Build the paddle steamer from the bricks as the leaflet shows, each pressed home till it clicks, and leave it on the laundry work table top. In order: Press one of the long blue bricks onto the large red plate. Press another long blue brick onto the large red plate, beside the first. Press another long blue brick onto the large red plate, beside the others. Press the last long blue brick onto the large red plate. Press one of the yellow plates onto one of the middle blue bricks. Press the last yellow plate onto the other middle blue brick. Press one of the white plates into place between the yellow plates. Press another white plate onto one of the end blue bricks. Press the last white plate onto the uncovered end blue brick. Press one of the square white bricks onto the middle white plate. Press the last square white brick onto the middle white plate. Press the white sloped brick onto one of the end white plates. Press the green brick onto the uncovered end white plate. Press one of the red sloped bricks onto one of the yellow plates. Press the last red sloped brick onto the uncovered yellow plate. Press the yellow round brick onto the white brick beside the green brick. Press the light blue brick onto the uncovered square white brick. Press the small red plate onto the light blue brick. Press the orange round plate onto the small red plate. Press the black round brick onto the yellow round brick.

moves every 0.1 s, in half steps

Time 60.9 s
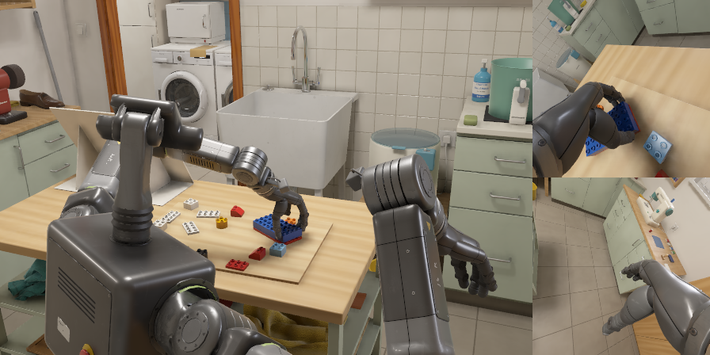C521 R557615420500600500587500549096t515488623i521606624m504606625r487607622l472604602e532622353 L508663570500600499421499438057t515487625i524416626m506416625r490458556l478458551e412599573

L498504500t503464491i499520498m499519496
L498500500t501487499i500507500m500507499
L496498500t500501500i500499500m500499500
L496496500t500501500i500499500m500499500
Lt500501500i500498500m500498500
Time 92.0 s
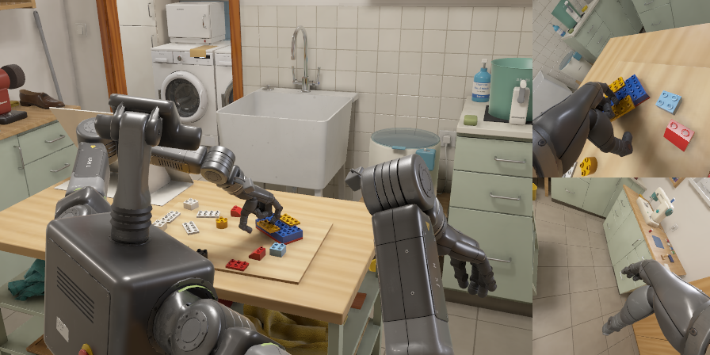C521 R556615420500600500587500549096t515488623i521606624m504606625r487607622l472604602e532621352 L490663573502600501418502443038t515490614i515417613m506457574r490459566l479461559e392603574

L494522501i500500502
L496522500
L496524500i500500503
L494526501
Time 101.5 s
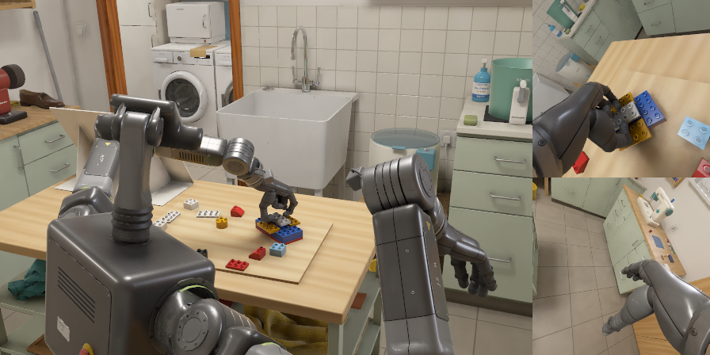C521 R557615421500600500587500549096t515488623i521606624m504606625r487607622l472604602e532622353 L501662581500600499417500444015t517475607i517433608m506455563r490458556l478458551e403601574

hold
hold
hold
L496502500498500498500
L496504500496500496500
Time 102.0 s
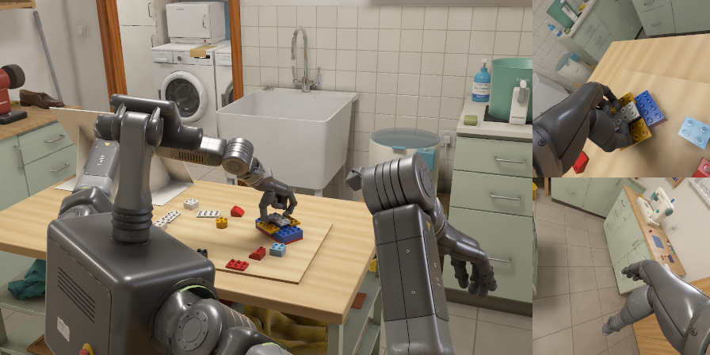C521 R557615421500600500587500549096t515488623i521606624m504606625r487607622l472604602e532622353 L501662581500600499417500444015t517475607i517433608m506455563r490458556l478458551e402601574

L496506498
L496506498
L498506498
L498502500
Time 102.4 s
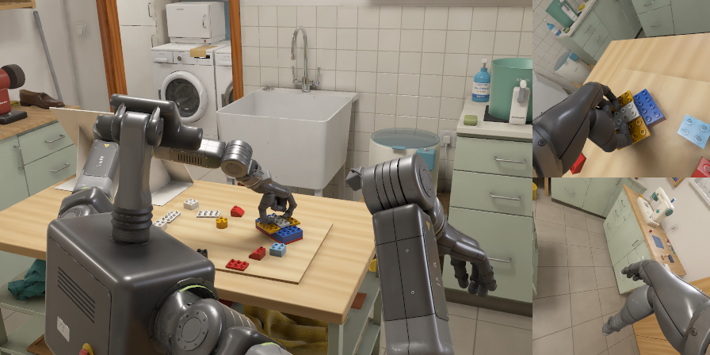C521 R556615421500600500587500549096t515488623i521606624m504606625r487607622l472604602e532622353 L501663581501600497417500444015t517475607i517433608m506455563r490458556l478458551e402602575

hold
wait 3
L498500498498502498500
hold
L498500500500500498500
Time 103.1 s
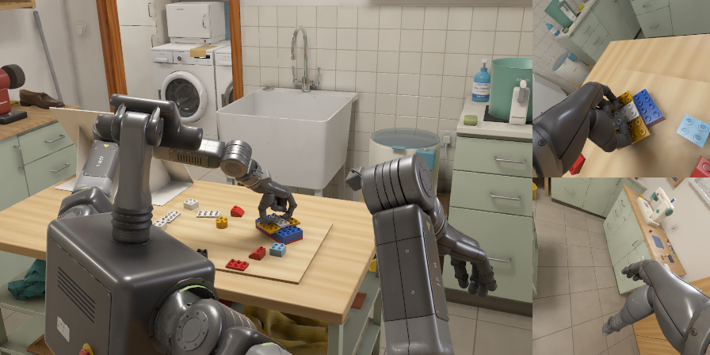C521 R556615421500600500587500549096t515488623i521606624m504606625r487607622l472604602e532622353 L501663581502600496417500444015t517475607i517433608m506455563r490458556l478458551e401602575

hold
hold
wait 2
L498496500t500497499i501504499
L498494500t500500501i500501500
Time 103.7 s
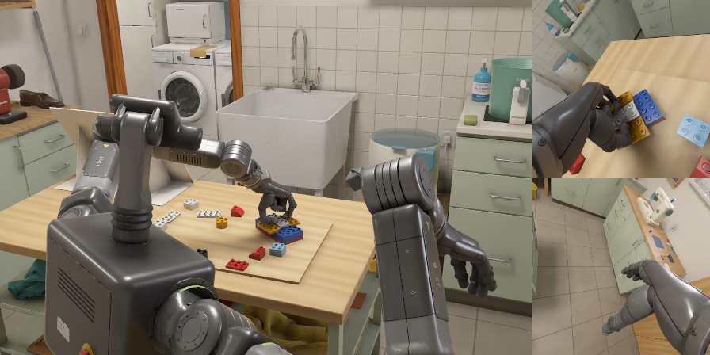C521 R556615421500600500587500549096t515488623i521606624m504606625r487607622l472604602e532622353 L501663581502600497417500444015t517475607i517433609m506455563r490458556l478458551e401602575

L500488500t500501500i500499500
L498484500t500502500i500498500
L498482498502500500500t500503500i500497500
L496482496504500502500t499507500i499492499m500501505r500500503l501502503
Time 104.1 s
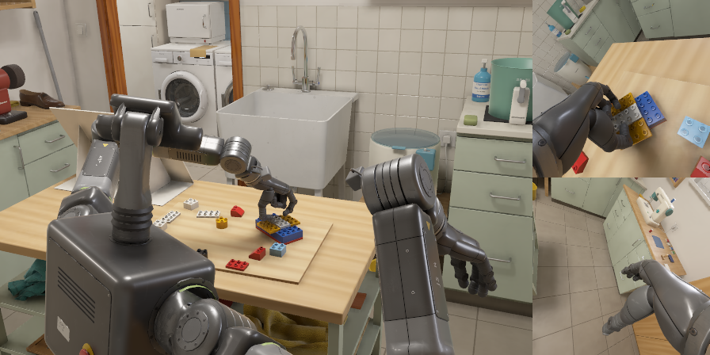C521 R557615421500600500587500549096t515488623i521606624m504606625r487607622l472604602e532622353 L501661581502600497417500444018t517477607i517431609m506455563r490458556l478458551e401602575

L485484487504500504500t498512505i498488503m500500506r500501504l500501503e493486495
L474488479504500504500t498510506i498488507m500500506r500502507l501502506e481484494
L465496473t499506505m500500506r500500504l500501503
L465500475r500500504l501502503
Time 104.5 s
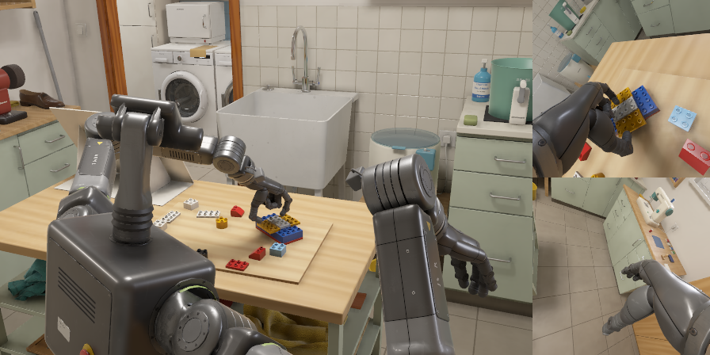C521 R557615421500600500587500549096t515488623i521606624m504606625r487607622l472604602e532622353 L496659577500600500417500444037t515489613i515417615m506456572r490459563l478460556e398599574

L478502486t500501501m500500503r500500502l501501503
L491500495r500500502l500500502
Lm500500501r500500502l500500501
Ll500500501
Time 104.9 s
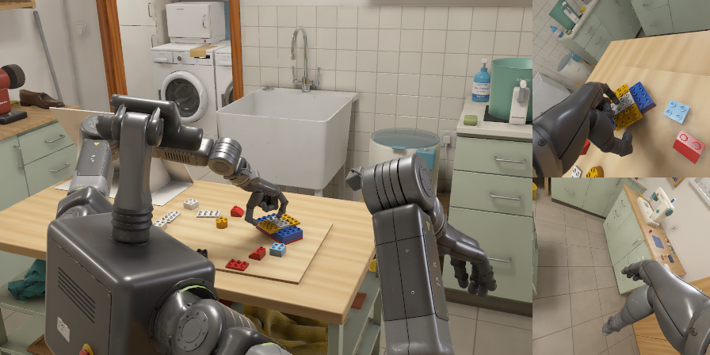C521 R556615421500600500587500549096t515488623i521606624m504606625r487607622l472604602e532622353 L494659575500600500417500444038t515489614i515416615m506456574r490459565l478461559e395600574

Lr500501501
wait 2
L498506500
L498522500
L498532500
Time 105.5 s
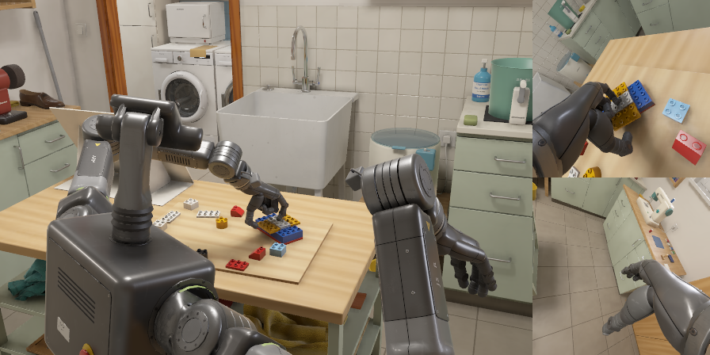C521 R556615420500600500587500549096t515488623i521606624m504606625r487607622l472604602e532622353 L494662576501600500417501444037t515489614i515417614m506456574r490460566l478461559e396601574

L498532500
L496534498
L494532499
L494532499
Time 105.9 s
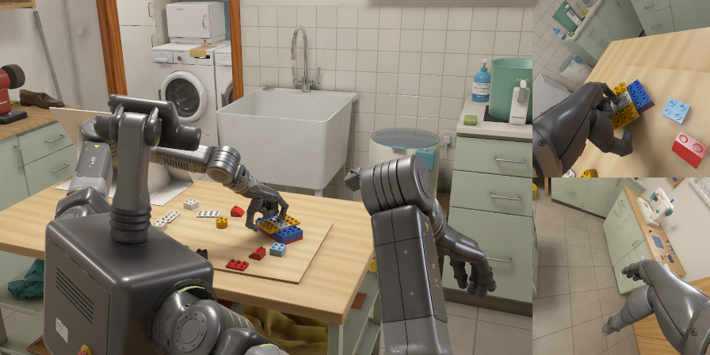C521 R556615420500600501587500549096t515488623i521606624m504606625r487607622l472604602e532622353 L494663575503600502417504444037t515489614i515417612m506456574r490460566l478461559e395602575

L496532500i501499503
Li501499504
Li501498505
hold
Li501497505
hold
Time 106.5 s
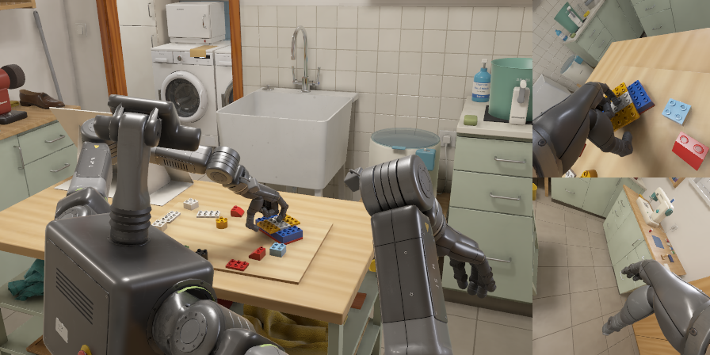C521 R556615420500600501587500549096t515488623i521606624m504606625r487607622l472604602e532622353 L495663576504600503417505444037t515490614i515418613m506456574r490460566l478461559e395603575

L494526499i501496505
L494514499
L496504500
L498500500i501496503
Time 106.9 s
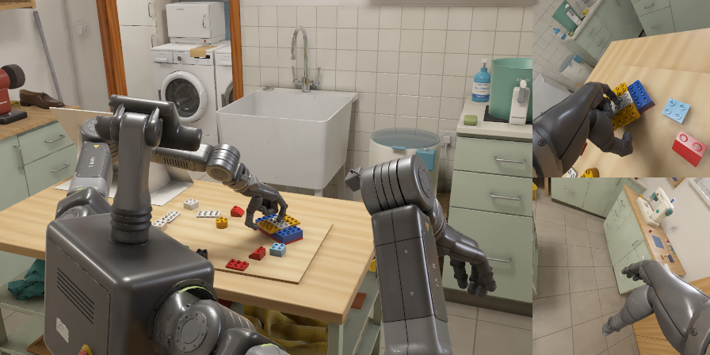C521 R556615420500600500587500549096t515488623i521606624m504606625r487607622l472604602e532622353 L494662575502600501417503444038t515490614i515417617m506456574r490460566l478461559e395602575

L498490500t501494493i501504493
L498478500t502489493i501510491
L489464509498494502500i501511492
L470460523500484500500t500499499i499500500e475486492
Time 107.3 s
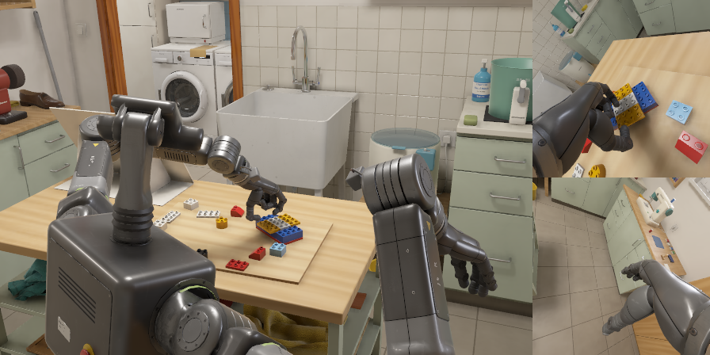C521 R557615421500600500587500549096t515488623i521606624m504606625r487607622l472604602e532622353 L493657577500600500419500441023t516480607i516427608m506456574r490460566l478461559e395601574

L444468544500472500500t500501499i500502499e455492491
L422484560500460500500
L411498571500450500500t500498499i501506497m500500499r500500499l500499499
L407498576500444500500i500501500m500501500r500500501l501500500
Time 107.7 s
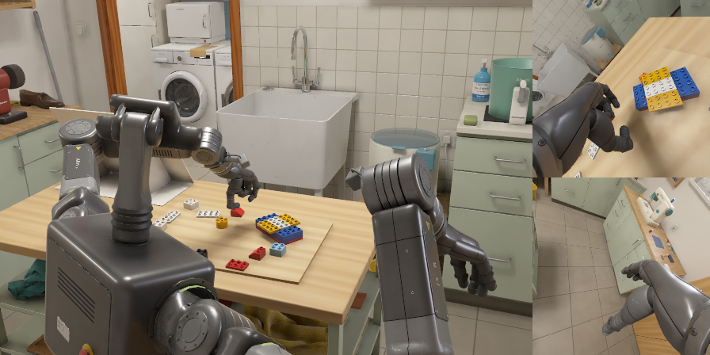C521 R556615420500600500587500549096t515488623i521606624m504606625r487607622l472604602e532622353 L479654588501600500437501422023t516481606i517429607m506456574r490460566l478461559e383603572

L407500576500444502500t500498500i500502500m500500499r500500499
L407502576500442502500i500498500m500500501r500500501l500500501
L415508571500448502500i500499500
L424518564500456502500
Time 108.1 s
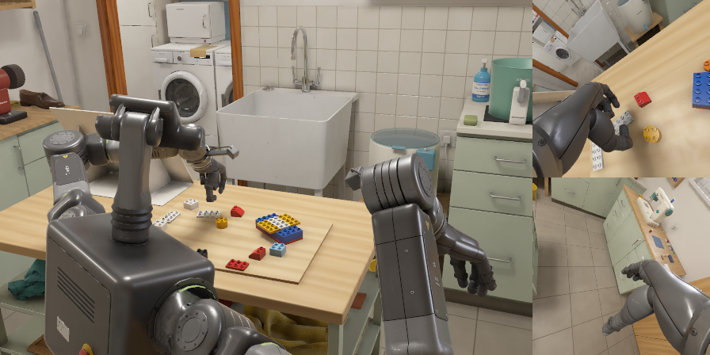C521 R556615421500600500587500549096t515488623i521606624m504606625r487607622l472604602e532622353 L460655604501600500473500404021t516479606i517428607m506457574r490460566l479461560e373609571

L444530546500468502500
L465540528500476500500r500500499
L483540514502486500500
L494528505502494502500
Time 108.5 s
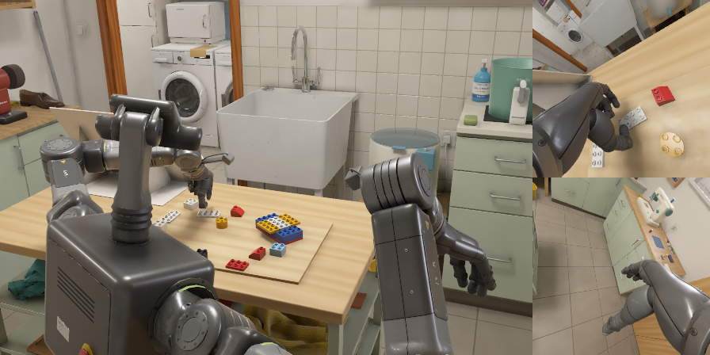C521 R556615421500600500587500549096t515488623i521606624m504606625r487607622l472604602e532622353 L451663611501600500492500400021t516479606i517428607m506457575r490460566l478461560e370613570

L498514500
L500506498500500500500
hold
hold
L500498500
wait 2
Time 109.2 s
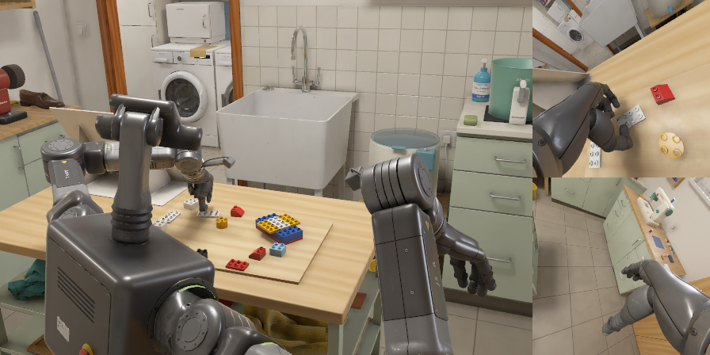C521 R556615421500600500587500549096t515488623i521606624m504606625r487607622l472604602e532622353 L451665611500600500492500400021t516479606i517428607m506457575r490460566l478461560e370614571

hold
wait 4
L502514498
L502530498
L500532498
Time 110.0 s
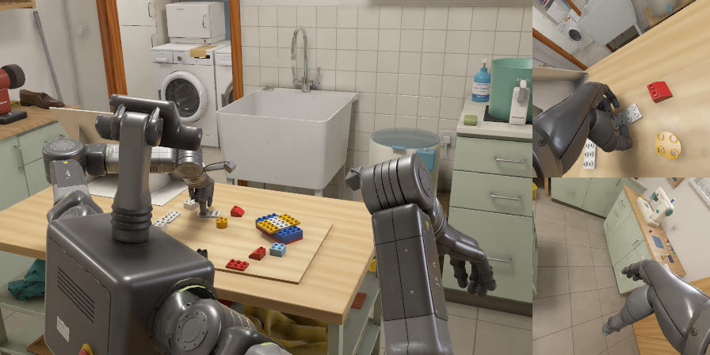C521 R556615421500600500587500549096t515488623i521606624m504606625r487607622l472604602e532622353 L451669611500600500492500400021t516479606i517428607m506457575r490460566l478461560e371614571

L498524498
L500512500
L500504500t501497500i500503500
Lt501495500i500505500
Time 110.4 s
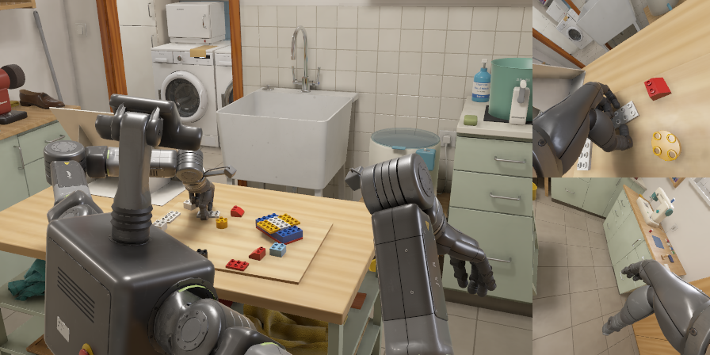C521 R556615421500600500587500549096t515488623i521606624m504606625r487607622l472604602e532622353 L451671611500600500492500400020t516478606i517429607m506457575r490460566l478461560e371615571

hold
Li500505500
Lt500502500i500501500
Lt500500499i501503499m500500499r500500499l501500499
Lt500496498i501504498m500500497r500500497l501500497
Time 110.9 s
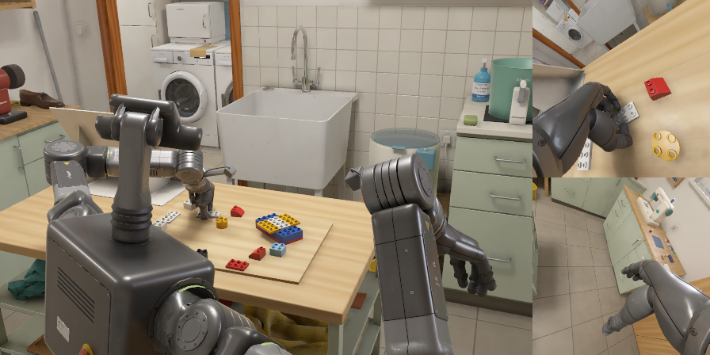C521 R556615421500600500587500549096t515488623i521606624m504606625r487607622l472604602e532622353 L451671611500600500492500400016t517476606i517433608m506457575r490460566l478461560e371615571

Lt500493498i501506497
Lt500494498m500500497r500500497l501500497
Li501508497m500500497r500500497
Lm500500497r500500497l500500498
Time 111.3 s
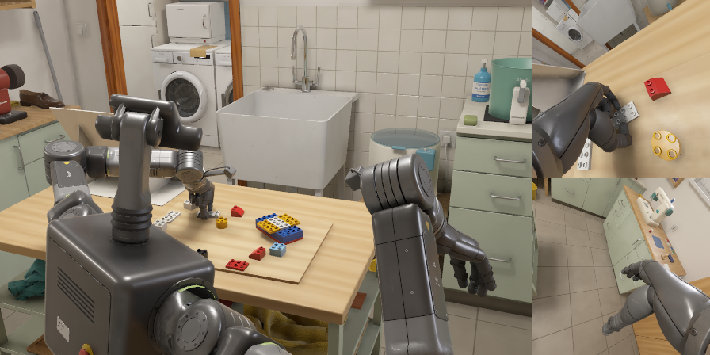C521 R556615421500600500587500549096t515488623i521606624m504606625r487607622l472604602e532622353 L451671611500600500492500400015t517475607i517433608m506456570r490460562l479461556e371615571

Lm500500497r500500497l500500498
hold
L498498500i501507497m500500497r500499497l500499498
L498480500
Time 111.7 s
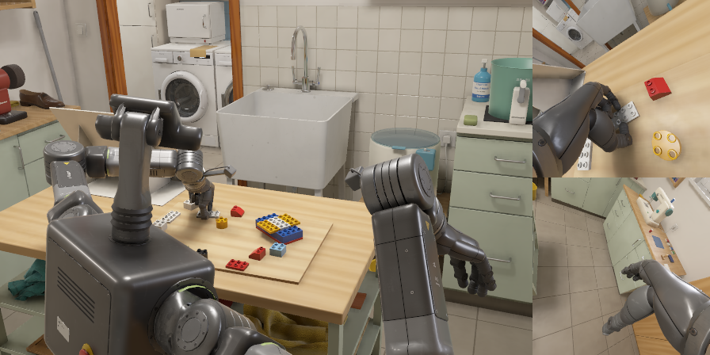C521 R556615421500600500587500549096t515488623i521606624m504606625r487607622l472604602e532622353 L451671611500600500492500400015t517475607i517433608m506456567r490460559l479460554e371615571

L502458498500498500500m500500497l500499498
L511436491500494500500
L526428479500490500500i501508497m500499498r499499499l500499499
L556444458502482502500
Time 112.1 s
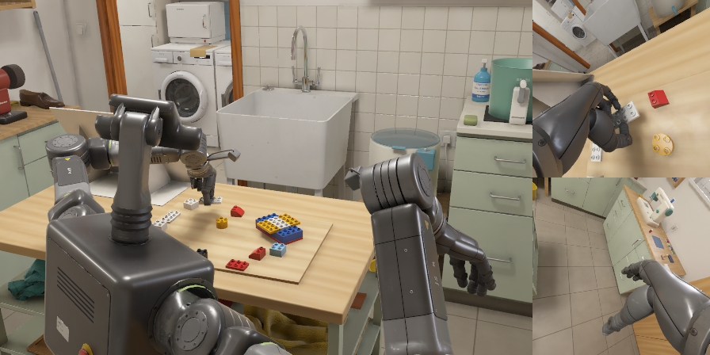C521 R556615421500600500587500549096t515488623i521606624m504606625r487607622l472604602e532622353 L455658608501600500498500400015t517475607i517433608m506456563r490459557l478459551e374611572

L582468439504474502500e602438516
L597486430504468502500r500498499l500499499
L601494427504464500500
L601500427504462500500
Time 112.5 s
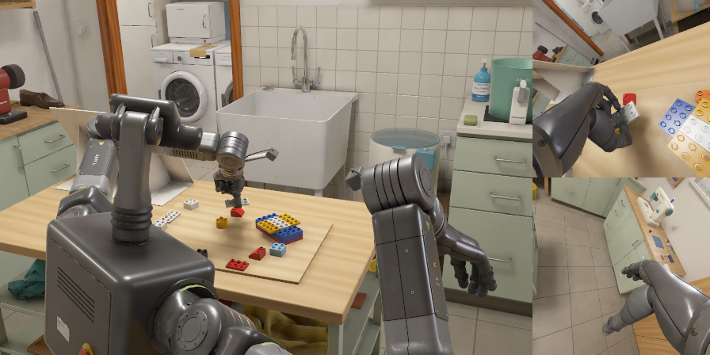C521 R557615421500600500587500549096t515488623i521606624m504606625r487607622l472604602e532621352 L476656593499600504522504402016t517475607i517433608m506455563r490457556l478458551e399600574

L599498428506464501500e649470479
L597498426504464502500e651468461
L595498428504466502500e643474447
L586502435504472502500e626478439
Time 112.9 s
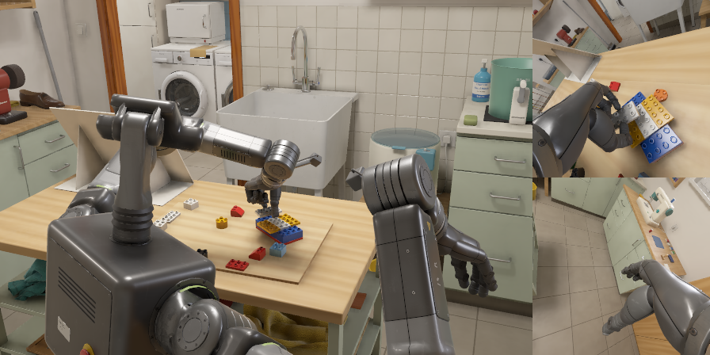C521 R557615421500600500587500549096t515488623i521606624m504606625r487607622l472604602e532622353 L494656580497600507544507410016t517475607i517433608m506455563r490457556l478458551e431594567

L575506444502476500500e606486439
L554514460502482500500e578502454
L535526472500488500500e557516470
L517526486500494500500e529516487
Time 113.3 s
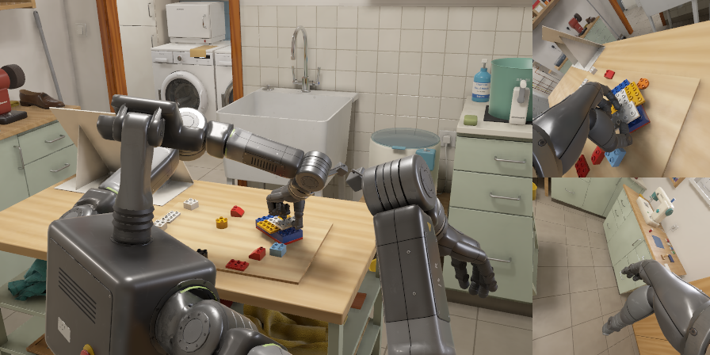C521 R557615420500600500587500549096t515488623i521606624m504606625r487607622l472604602e532622353 L508660570495600507556509418016t517475607i517433608m506455563r490457556l478458551e449594557

L504516498e512514499
L498510500e502508502
hold
hold
hold
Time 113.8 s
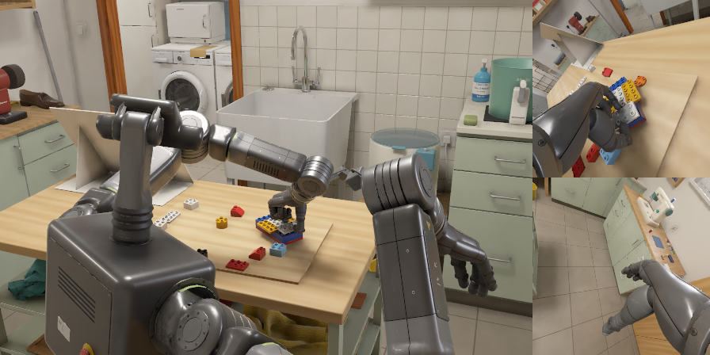C521 R557615420500600500587500549096t515488623i521606624m504606625r487607622l472604602e532621353 L508662570495600508556509418016t517475607i517433608m506455563r490457556l478458551e450596556

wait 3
L496496500
L494496503
hold
hold
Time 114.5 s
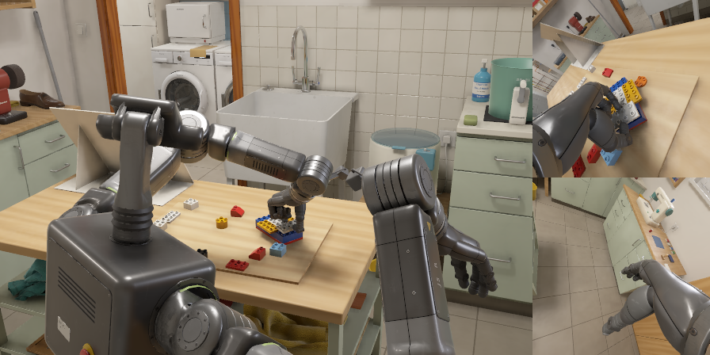C521 R557615420500600500587500549096t515488623i521606624m504606625r487607622l472604602e532621353 L508662570495600508556509418016t517475607i517433608m506455563r490457556l478458551e450595557

hold
L496502500500500502500
L494504503498502502500
L494508503
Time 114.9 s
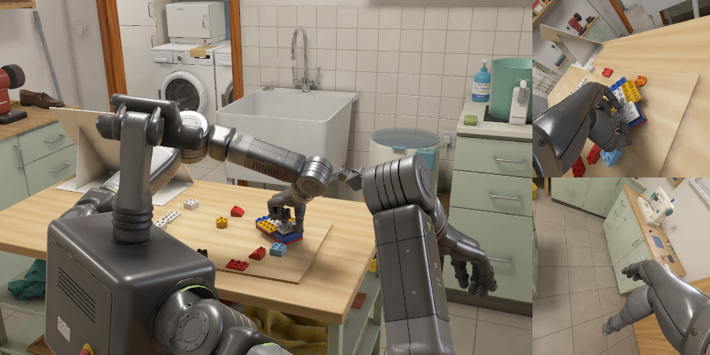C521 R557615420500600500587500549096t515488623i521606624m504606625r487607622l472604602e532621353 L508662570494600507556510418016t517475607i517433608m506455563r490457556l478458551e450596557

L496508502
hold
hold
hold
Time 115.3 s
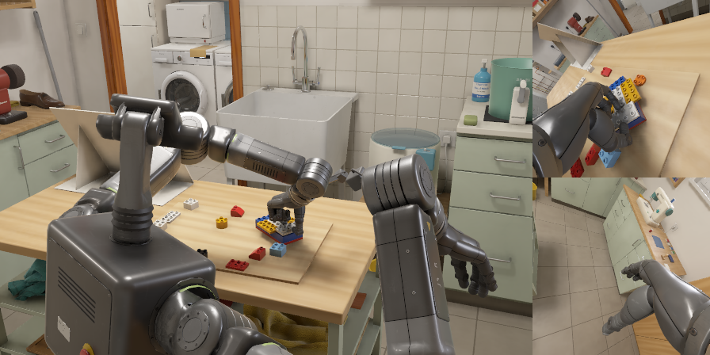C521 R557615420500600500587500549096t515488623i521606624m504606625r487607622l472604602e532621353 L507664570494600507556509417016t517475607i517433608m506455563r490457556l478458551e450596557

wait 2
Lt500497499i501504499
Lt499500500i500501500
Lt500501500i500499500
Lt500502500i500498500
Lt500503500i500497500
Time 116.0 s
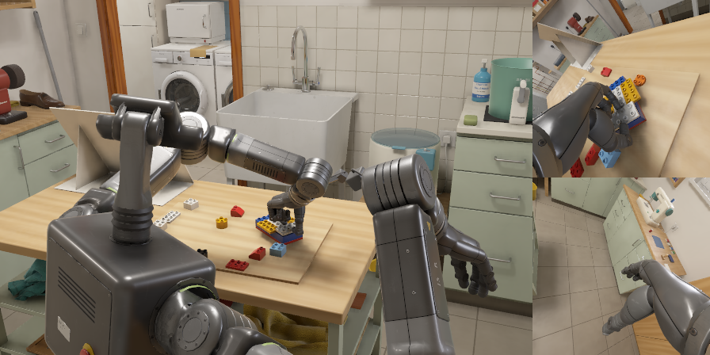C521 R557615421500600500587500549096t515488623i521606624m504606625r487607622l472604602e532621353 L507664570494600507556509417018t517476607i517432608m506455563r490457556l478458551e450596557

Li500496500m500501503r500502502l501501502
Li499497500
Li499497500r500501502l500501501
L496494500t499504500i499495500m500500503r500500503l500501502
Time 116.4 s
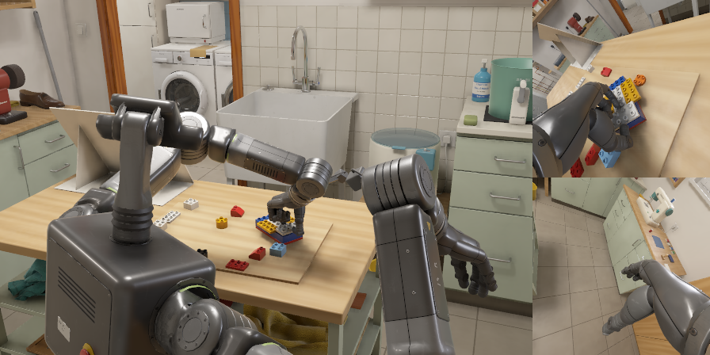C521 R557615421500600500587500549096t515488623i521606624m504606625r487607622l472604602e532621353 L507664570494600507556509417021t517478607i516427608m506456566r490459558l478459552e450596557

L496488500t498510504i498490504m500500505r500501504l500501504
L498482500498500498500t498510506i499490507m500500506l500501503
L498478502495500494500t499506505m500500505
L502480496491500493500t499503503r500500502l501500502
